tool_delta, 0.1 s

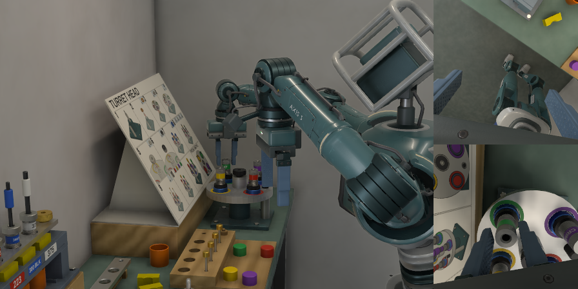R 22 524 2007, -2 100 1, 99 2 16, 33. L 102 377 1234, 0 100 0, -16 0 99, 110. Base. Camera 1670, 0 23 97, 100 1 0

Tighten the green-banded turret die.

R500500500500499438500 L500500500 B500500500
